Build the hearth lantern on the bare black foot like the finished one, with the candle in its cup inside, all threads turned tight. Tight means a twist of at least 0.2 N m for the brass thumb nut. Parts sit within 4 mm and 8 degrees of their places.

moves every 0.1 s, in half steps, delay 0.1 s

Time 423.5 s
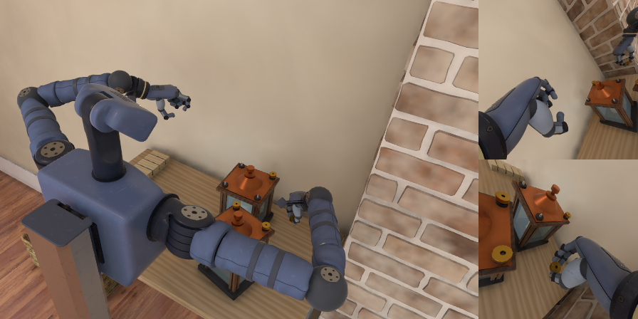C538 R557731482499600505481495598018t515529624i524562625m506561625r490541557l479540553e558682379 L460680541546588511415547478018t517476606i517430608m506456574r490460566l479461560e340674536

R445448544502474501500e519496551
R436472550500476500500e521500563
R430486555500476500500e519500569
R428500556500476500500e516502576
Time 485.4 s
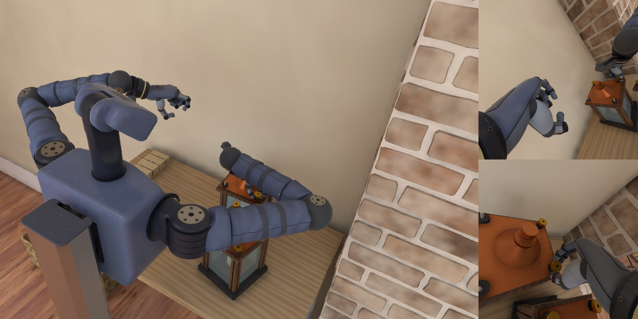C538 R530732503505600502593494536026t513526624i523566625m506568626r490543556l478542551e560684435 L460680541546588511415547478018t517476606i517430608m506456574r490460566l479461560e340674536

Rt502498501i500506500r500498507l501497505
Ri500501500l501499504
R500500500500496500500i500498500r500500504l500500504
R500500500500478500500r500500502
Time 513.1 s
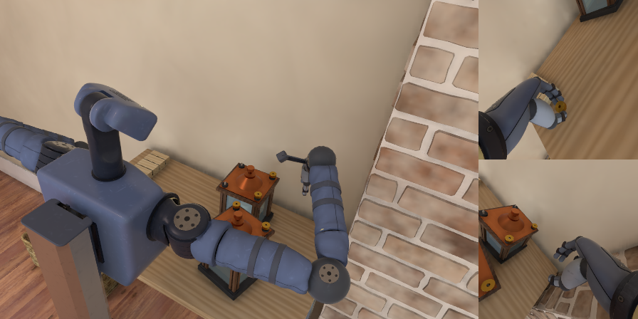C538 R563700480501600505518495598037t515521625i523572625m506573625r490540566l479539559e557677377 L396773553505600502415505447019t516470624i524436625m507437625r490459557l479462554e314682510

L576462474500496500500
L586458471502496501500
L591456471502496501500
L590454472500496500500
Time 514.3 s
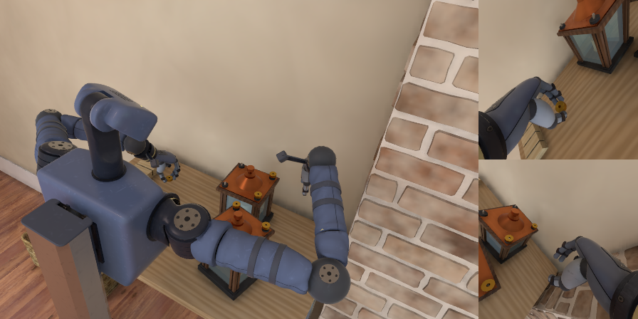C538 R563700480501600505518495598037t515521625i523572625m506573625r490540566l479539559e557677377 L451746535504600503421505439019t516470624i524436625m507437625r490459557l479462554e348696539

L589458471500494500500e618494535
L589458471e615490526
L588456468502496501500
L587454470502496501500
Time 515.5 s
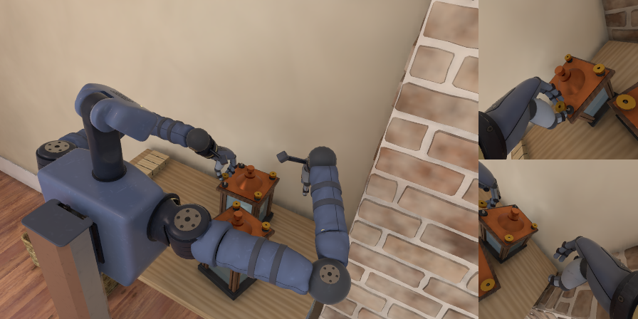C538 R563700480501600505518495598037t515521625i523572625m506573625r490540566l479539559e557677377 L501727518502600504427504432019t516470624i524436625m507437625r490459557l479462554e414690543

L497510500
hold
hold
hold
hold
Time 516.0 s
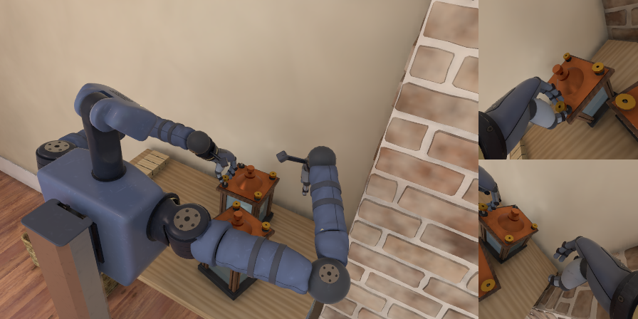C538 R563700480501600505518495598037t515521625i523572625m506573625r490540566l479539559e557677377 L501728518502600504427504432019t516470624i524436625m507437625r490459557l479462554e414691543

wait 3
L500500500
L500502500
L500506500
L500508500
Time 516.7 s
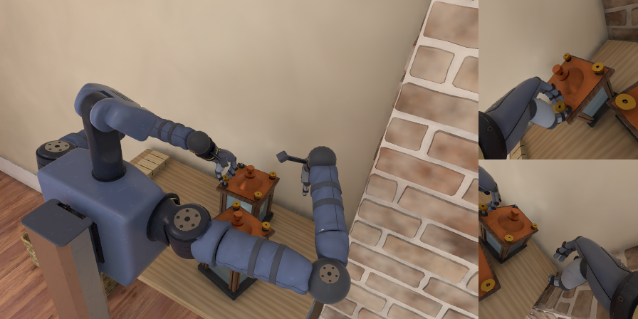C538 R563700480501600505518495598037t515521625i523572625m506573625r490540566l479539559e557677377 L501728518502600504427504432019t516470624i524436625m507437625r490459557l479462554e414691543

L500508500
L500508500
L498508499
L498508499
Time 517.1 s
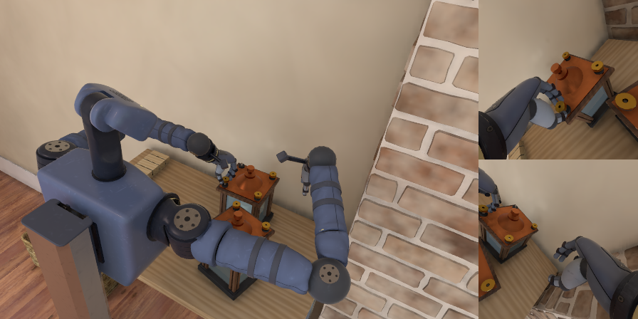C538 R563700480501600505518495598037t515521625i523572625m506573625r490540566l479539559e557677377 L501730518502600504427504432019t516470624i524436625m507437625r490459557l479462554e414692543

L500506500
L500504500
hold
hold
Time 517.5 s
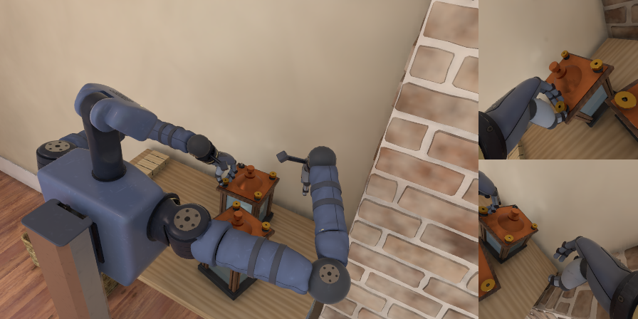C538 R563700480501600505518495598037t515521625i523572625m506573625r490540566l479539559e557677377 L501731518502600504427504432019t516470624i524436625m507437625r490459557l479462554e414693543

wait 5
L500500500500524500500
L499500502500552500500e457494515
L499502502500574500500
L499502502500588500500
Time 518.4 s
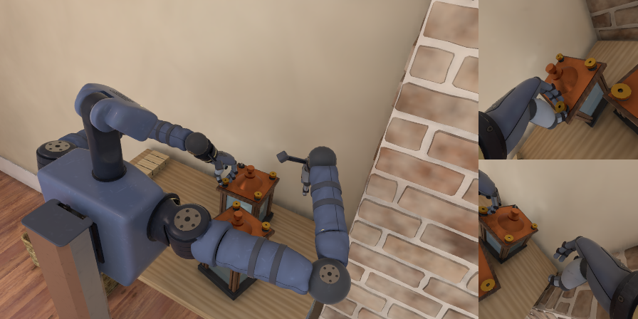C538 R563700480501600505518495598037t515521625i523572625m506573625r490540566l479539559e557677377 L501731518503600504415504447019t516471624i524436625m507437625r490459557l479462554e409692545

L500500503498588499500
L502502501498584499500e474482508
L502502501498582499500
L502500501500582500500
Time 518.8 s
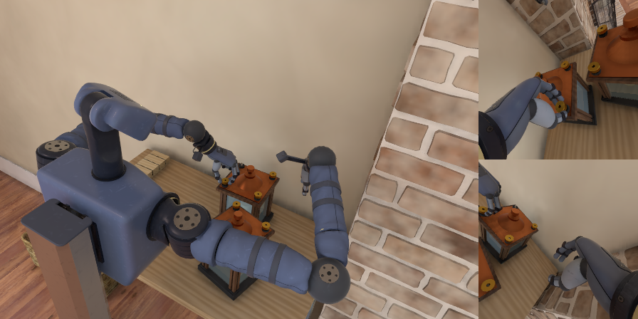C538 R563700480501600505518495598037t515521625i523572625m506573625r490540566l479539559e557677377 L501731518504600501400504508019t517470624i524436625m507438625r490459557l479462554e400690547

L502500501500582500500
L502502501500588500500
L503502500500592500500
L503502500500596500500e577500473
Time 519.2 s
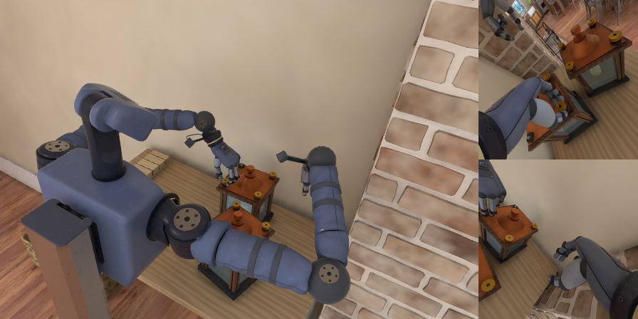C538 R563700480501600505519495598037t515521625i523572625m506573625r490540566l479539559e557677377 L502731519504600498430504571018t517470624i524436625m507438625r490459557l479462554e409694544

L503502500500598500500
L503502500500598500500
L502500497500596500500e598474448
L502500497502582501500e583452452
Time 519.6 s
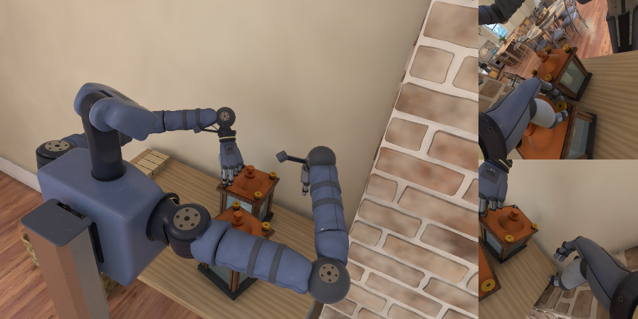C538 R563700480501600505518495598037t515521625i523572625m506573625r490540566l479539559e557677377 L502732518503600496486505599018t518470624i524436625m507438625r490459557l479462554e424692538

L501500498502562501500e563454459
L501500498502534501500
hold
hold
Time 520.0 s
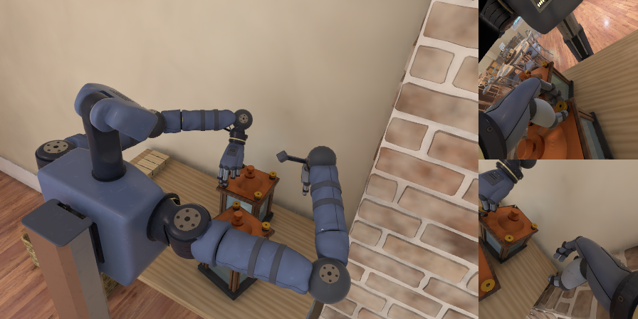C538 R563700480501600505518495598037t515521625i523572625m506573625r490540566l479539559e557677377 L502731518501600494531505595018t519470624i524435625m507438625r490459557l479462554e437685530

hold
Lt499490498i499505499m500504499l500500501
L500500500502494501500t500497500i500501500m500501500l500500501
L500502500502474501500t500501500i500499500m500499500l501500500
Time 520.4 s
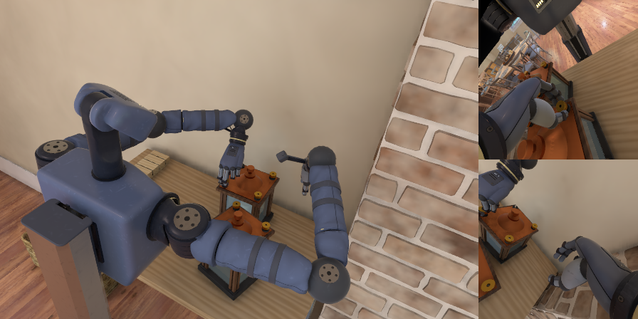C538 R563700480501600505518495598037t515521625i523572625m506573625r490540566l479539559e557677377 L502731518500600495532505595018t519470624i524435625m507438625r490459557l479462554e437685530

L498502499500452500500t500502500i500498500m500498500l501500500e450504538
L497502500500428500500t500503500i500496500m500496500
L496500502500408500500t500503500i500495500m500494500r500500501e401506556
L494500501500400500500t498504499i500497500m500494500r500501502l500500502
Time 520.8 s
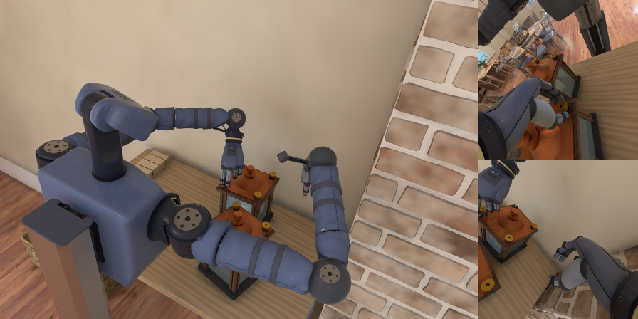C538 R564700480501600505519495598037t515521625i523572625m506573625r490540566l479539559e557677377 L503732518502600496489504599025t518474625i524432625m507435625r490459557l479462554e422686540

L496498499500400497500m500495500r500501505e399486542
L498500499500406497500t497502500r500500504l500499504
Re500502500 L498498499500410497500i500499500r500500503e433446520
L500500497498420499500r500500502l500499503
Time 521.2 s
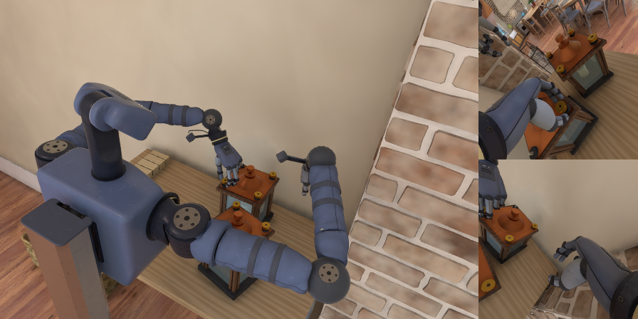C538 R563700480501600505518495598037t515521625i523572625m506573625r490540566l479539559e557677377 L502732518504600499432504573033t516477624i524430625m507429625r490460561l479462556e407683546

L498498499498432499500r500500502e477430501
L498498499498438499500r500500502
L498500499498440499500r500500502e496454495
L500502497498438499500e503500500
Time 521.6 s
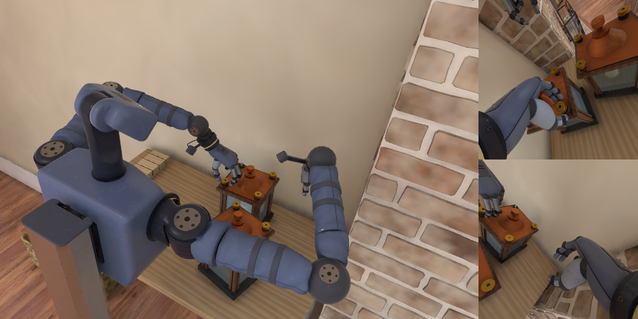C538 R563700480501600505518495598037t515521625i523572625m506573625r490540566l479539559e557677377 L502732518505600501404505527034t515478625i524429625m507429625r490460564l479461559e401668547

L500500497500438500500r500500502e510538503
L500500500500432500500e518562503
L502500501498418499500
L503500500498404499500
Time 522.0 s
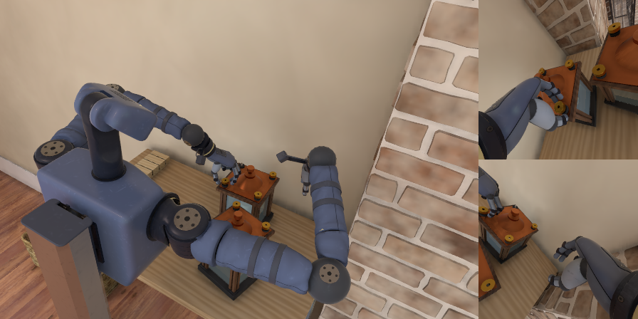C538 R563700480501600505518495598037t515521625i523572625m506573625r490540566l479539559e557677377 L501732518505600503404505472034t515478625i524429625m507429625r491460566l479461559e405676547

L502498497500400500500
L502498497500404500500
L501500498500420500500e575496466
L498502499500440500500
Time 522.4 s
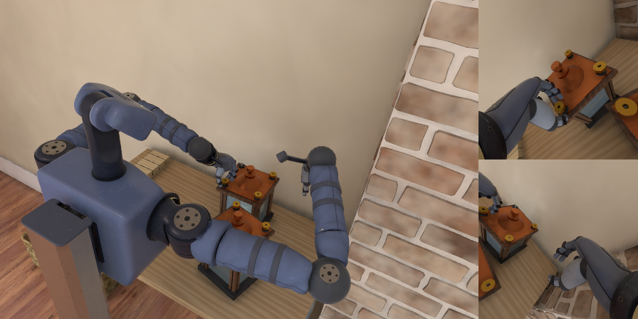C538 R563700479501600505519495598037t515521625i523572625m506573625r490540566l479539559e557677377 L502732517504600504445506417034t515478625i524429625m507429625r491460566l479461559e422677540

L497500500502468501500e529490484
hold
hold
hold
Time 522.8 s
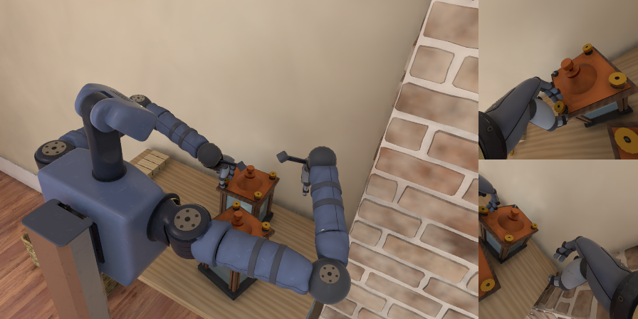C538 R563700480501600505518495598037t515521625i523572625m506573625r490540566l479539559e557677377 L502732518503600505463506407034t515478625i524429625m507429625r491460566l479461559e425676538

Lt500494500i500504500m500505500
L500500500500502500500
Lt500494500i500504500m500505500
L499500502500506500500t500495500i500504500m499500500
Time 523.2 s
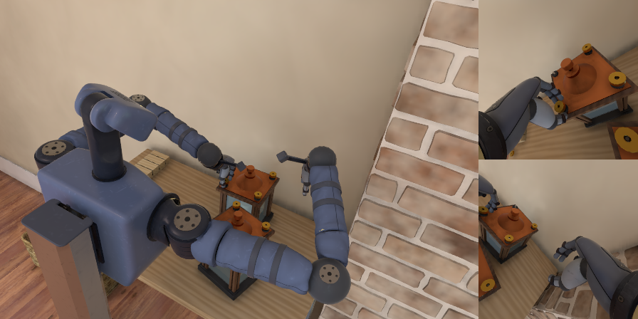C538 R563700480501600505518495598037t515521625i523572625m506573625r490540566l479539559e557677377 L502732518502600505463506407025t515473625i524432625m507433625r491460566l479461559e425676538

L500500500500526500500i500504500
L500500500500548500500t500499499i500499500m500501499
L498500503498572499500t501485495i499505498m500509497r500499498l500500499
L495500504497590500500t503471488i498512496m500515494r500500497l500500497e415498534
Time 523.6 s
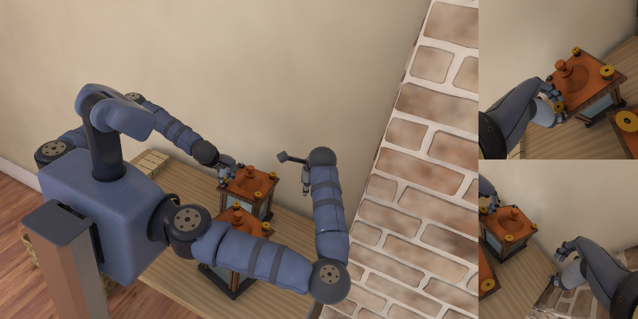C538 R563700479501600505518495598037t515521625i523572625m506573625r490540566l479539559e557677377 L502732517503600505440506420021t516470624i524435625m506433625r491460566l479461559e421676541

L495500504500598500500t503464483i498517494m499518492l501500497
L496500505501598498500r500500497e429490519
L499500504498586499500t500467484r500500497l501499498e451464509
L501500506498570499500t500469486i497514495m500517493l500500498e474456501
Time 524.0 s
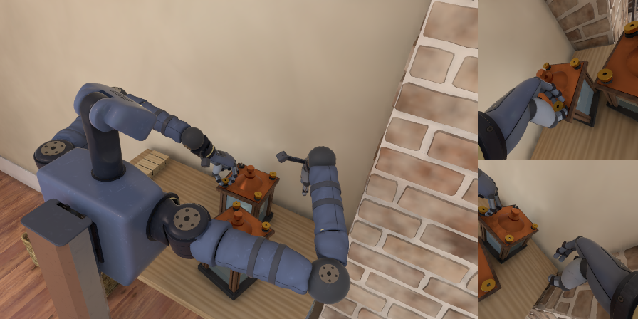C538 R563700480501600505519495598037t515521625i523572625m506573625r490540566l479539559e557677377 L501732517505600501402505479015t519466623i524438624m505435624r491460563l479461556e404675547

L502498507498562499500t498474489i497511496m500515494r499500497l500500498e488472499
L502498507498562499500t497477490i498508497m500513495l500500498
L504498508500562497500t497480492i498507498m500511496r500500497l500499498
L504498508500562497500t496482493i499506498m501510496r500499497l500499498
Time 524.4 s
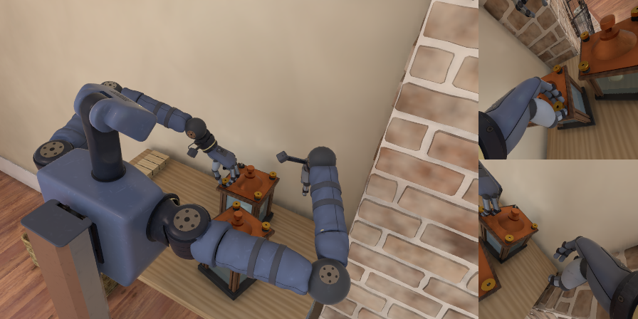C538 R563700479501600505518494598037t515521625i523572625m506573625r490540566l479539559e557677377 L501732517504600498404505526015t519467623i524438624m505436624r490460560l479460554e400670547

L505498506500570500500t495483494i499506498m501509497l500499498
L505500506500580500500t495484495
L506500505498588499500i498506499r500499499l500499499e563542482
L506500505498594499500t495484495m500509497e583524472
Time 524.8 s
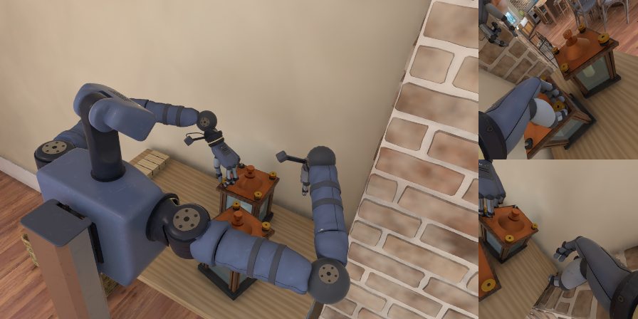C538 R563700480501600505518494598037t515521625i523572625m506573625r490540566l479539559e557677377 L501732518503600496438505579016t518468624i524438625m506435625r490459557l478459551e409684546

L508500503500598500500t494484494i498505498r500498499e600516459
L509500502500600500500e614502447
L510500500500596500500t494487495i499505498m500508497
L508500499500580500500t494485494i499506498m500509496
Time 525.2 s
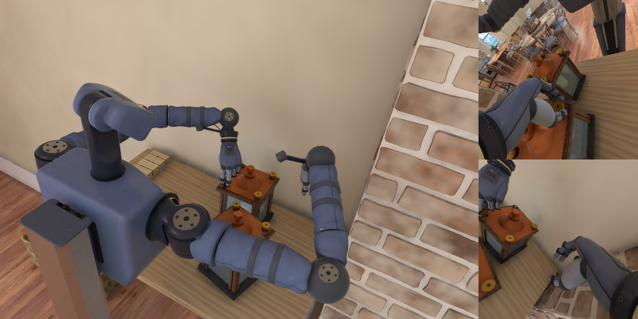C538 R563700480501600505518495598037t515521625i523572625m506573625r490540566l479539559e557677377 L501732519500600495506505600017t518467624i524436625m506435625r490458556l478458551e430685536

L508498496499556502500t495480492i498509497m500512495
L508498496499528502500t496477491i498511497m500513495
L506498495500510500500t496475490i498511496m500514494
Li498512496m499515494
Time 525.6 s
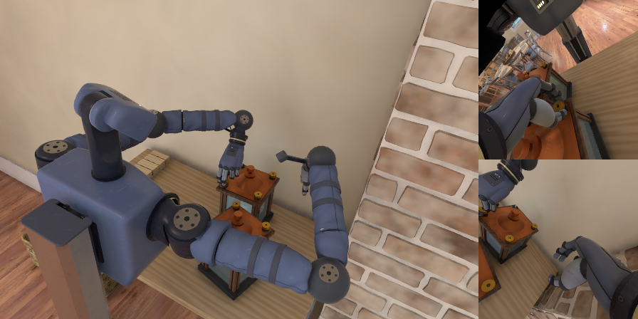C538 R563700480501600505518495598037t515521625i523572625m506573625r490540566l479539559e557677378 L501732519498600495531506595016t517467624i524437625m507435625r490458556l478458551e438685529

Lt496476490i498510496m499514494
Lt498485495i499506498m499509497
L508498496500498500500t500497500i500501500m500502500
L506498495500488500500t501501500i500499500m501499500
L506500495500468500500t500502500i500497500m501498500
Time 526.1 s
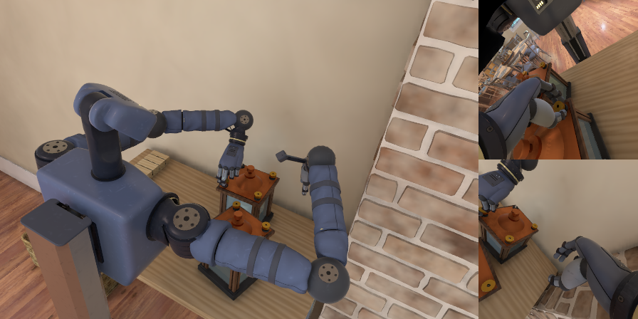C538 R563700480501600505518495598037t515521625i523572625m506573625r490540566l479539559e557677377 L501732519498600495531505595017t517468624i524437624m506434625r490458556l478458551e438684529

L504500498500444500500t499503500i500497500m500496500e442500542
L500500500500420500500t498505500i500495500m500495500r500501501l500501501
L496500499500406500500t498506500i499495501m500497500r500503503l500500503
L493500500498400499500t498505500m500499500r500502506l500501503e395500552
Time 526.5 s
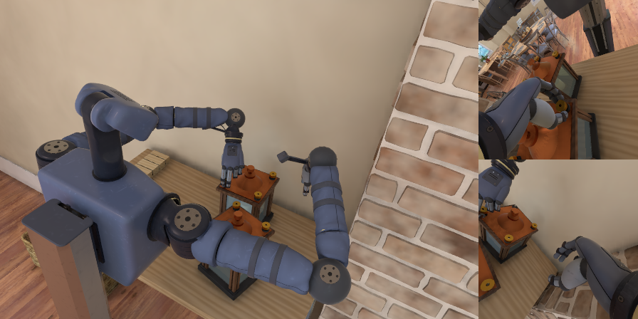C538 R564700480501600505519495598037t515521625i523572625m506573625r490540566l479539559e557677377 L502732519500600496483504598028t517473624i524432625m507430625r490458557l478459551e421686541

L496498499498400499500i500499500l501502506
L498498499498402499500r500500503e416462530
L500498497500408497500r500500502l500500503e438432516
L500498497500424497500r500500502l500500502
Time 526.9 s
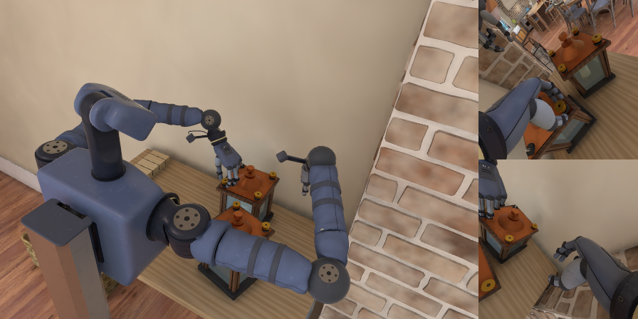C538 R563700480501600505518495598037t515521625i523572625m506573625r490540566l479539559e557677377 L502732519503600497427505568032t515477624i524430625m507429625r490460562l479461557e406681546

L500498497498436499500r500500502
L500500497500440500500r500500502
L500500497500442500500r500500502l500500501e503454492
L500500497497442500500e503498500
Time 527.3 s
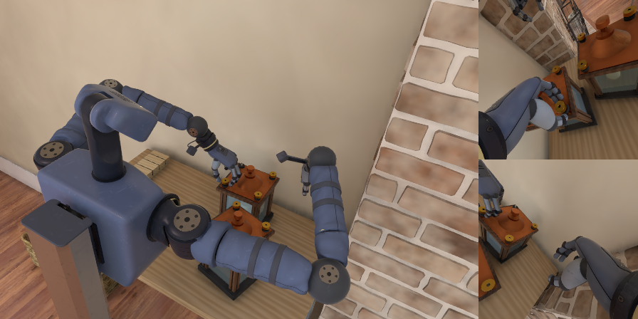C538 R563700480501600505518495598037t515521625i523572625m506573625r490540566l479539559e557677377 L501732518505600500402505518033t515477624i524430625m507429625r490460565l479461559e402664546

L498500499499440502500e509536504
L500500500500432500500e516556505
L502498501501416498500
L503500500500404500500
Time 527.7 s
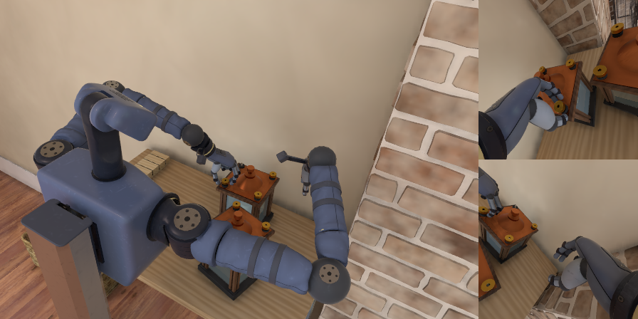C538 R563700480501600505518495598037t515521625i523572625m506573625r490540566l479539559e557678377 L501732518505600501405505469033t515477624i524430625m507429625r490460566l478461560e406672546

L505498496500400500500
L504500498502406501500
L501500498502422501500e576496464
L500500500502446501500e553488472
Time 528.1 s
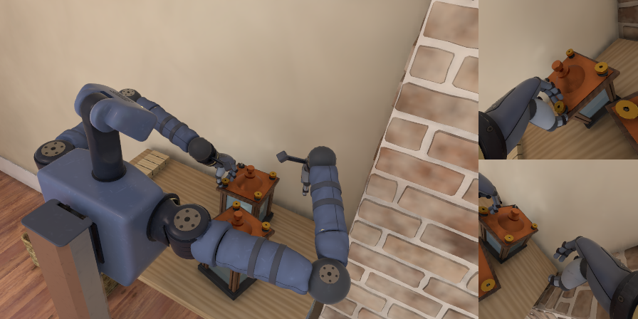C538 R563700479501600505519495598037t515521625i523572625m506573625r490540566l479539559e557677377 L502732518504600504447505415033t515477624i524430625m507429625r490460566l478461560e422673540

L499500502502474501500
hold
L498500499
hold
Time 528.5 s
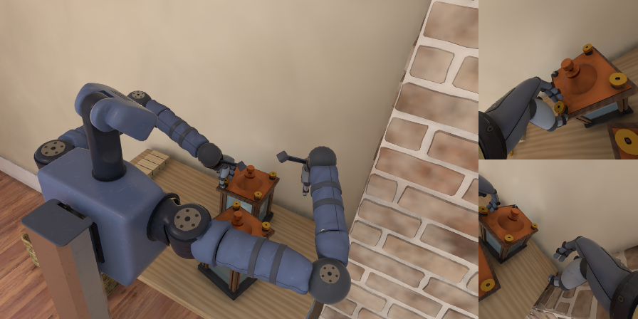C538 R563700480501600505518495598037t515521625i523572625m506573625r490540566l479539559e557677377 L502732518503600505463506407033t515477624i524430625m507429625r490460566l478461560e426672538

Lt500495500i500504500m499506500
hold
L500500500500502500500t500495500m500506500
Lt500496500i500504501m500504500
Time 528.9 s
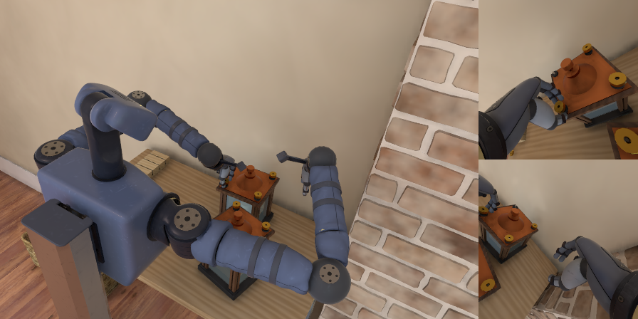C538 R563700480501600505518495598037t515521625i523572625m506573625r490540566l479539559e557677377 L502732518503600505463506407024t515473624i524433625m506434626r490460566l478461560e426672538

L497500500500514500500t500496500m500501499
L498500499500534500500t500499500i499500500m500502499e468488516
L497500500500558500500t501486496i499505498m500508497r500500499l501500499
L499500502500580500500t502474490i498512495m500515494r500500497l501500497
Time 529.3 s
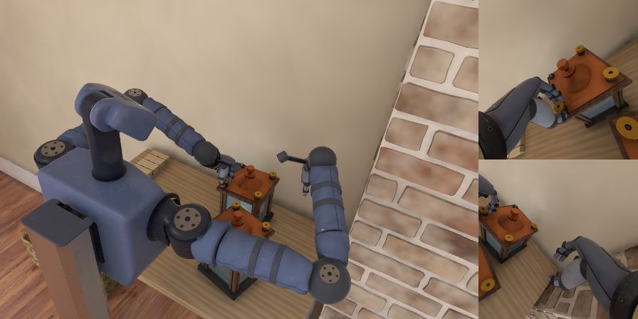C538 R563700480501600505518495598037t515521625i523572625m506573625r490540566l479539559e557677377 L502732518503600505447506416021t516472625i524435626m506435625r490460566l478461560e423671539

L498500503497594500500t502469487i498514495m499517493
L498500503498596499500t501472489i498511496m499515493r500500497e422498525
L498500503500590500500t501474490m499516494r500500497l500500498e439482515
L499500504500578500500t500475491m500515494l500500498
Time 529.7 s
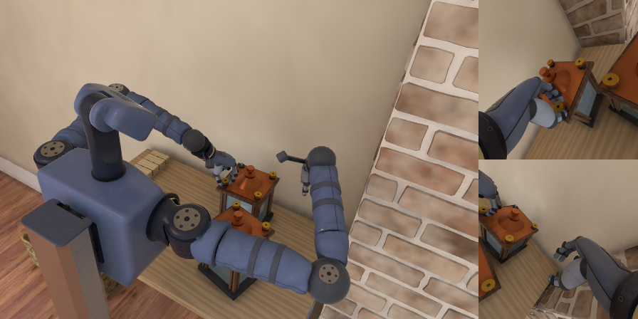C538 R563700480501600505518495598037t515521625i523572625m506573625r490540566l479539559e557677377 L501732518505600502405505468017t517469624i523437625m506436625r490460562l479461557e407671546

L499500504498568499500t500477491i499510497m500514494r500500497l501499498e474494505
L501500506498564499500t499480493i499508498m500512496r500500497l501499498
L502500504498562499500t498482494i499507498m500511496l500499498
L502498504498562499500t498484495i499506499m500510497r499499498l500500498e501572506
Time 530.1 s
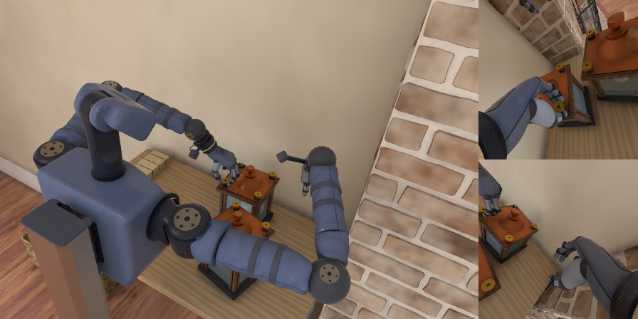C538 R563700479501600505518494598037t515521625i523572625m506573625r490540566l479539559e557677377 L501732518505600499403505525018t517470624i523437625m506437626r491460559l479460553e401671547

L503500502498564499500t497485496i499505499m500509497l500500498e512596501
L502500504500574500500t497486496i499503499m499508497r500499499l500499498
L502502504500584500500t497489497i500502499m499507497r500499499
L505502504499590502500t496491497i500502499m499506497r500499499
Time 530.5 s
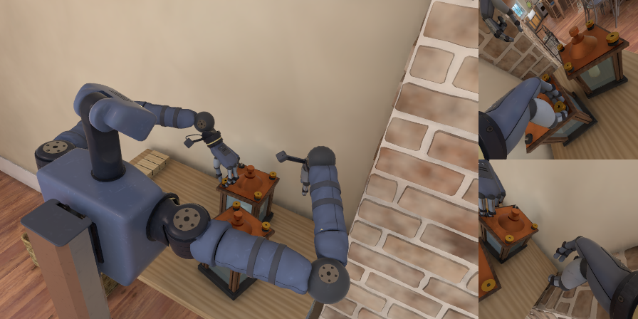C538 R563700480501600505518495598037t515521625i523572625m506573625r490540566l479539559e557677377 L501732518504600497431505572019t517470624i523436625m506436626r490459557l478459551e406687546

L506500502499596502500r499499499
L506500502499600502500t496488496i499504499m500508497r500499499
L506502502499600502500t497483494i499507498m500510496r500498499e612486443
L506500499499590502500t497479493i498509497m500512495e601470441
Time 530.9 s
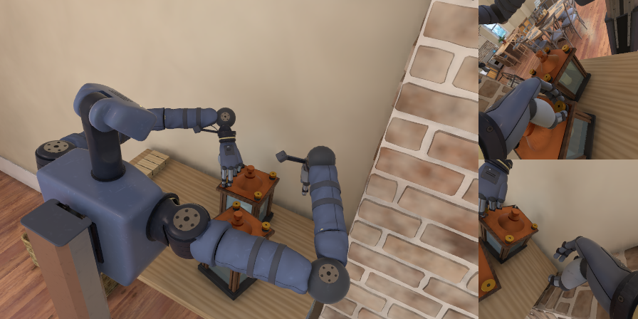C538 R563700480501600505518495598037t515521625i523572625m506573625r490540566l479539559e557677377 L501732519501600495496505600018t517470624i524436625m506436626r490458556l478458551e427688537

L504500498500572500500t497479493i498510497m500513495e581468448
L504498498500546500500
hold
L504500498500504503500
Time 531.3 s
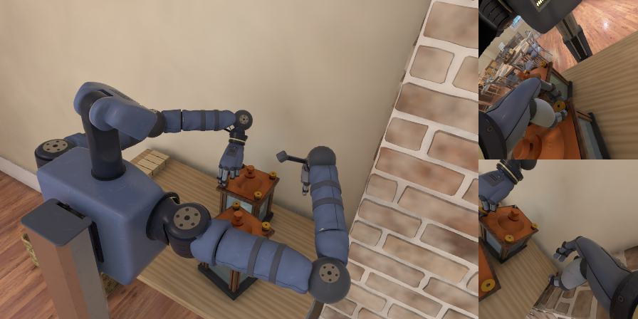C538 R563700480501600505518495598037t515521625i523572625m506573625r490540566l479539559e557677377 L501732519499600495531505595018t517469624i524436625m507436626r490457556l478458551e437684530

Lt497481493i499509497
Lt497482494i499508498
Lt497484495i499507498m499512495
Lt499493498i499503499m499505498
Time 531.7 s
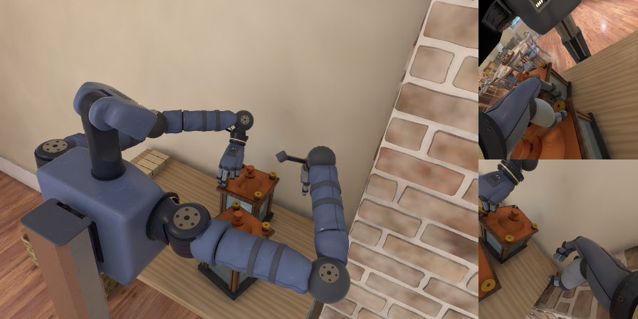C538 R563700480501600505518495598037t515521625i523572625m506573625r490540566l479539559e557677377 L501732519498600495531505595018t516469624i524437625m507436626r490457556l478458551e438684529

L502500497500498500500t500501500i499500500m500499500
L502500497500482500500t500502500i500498500m500498500
L502500497500458500500t500503500i500497500m500497500
L501500498500432500500t499503500i500496500m500496500e433506550
L497500500499412502500t499505500i500494500m500495500r500501502l500501502
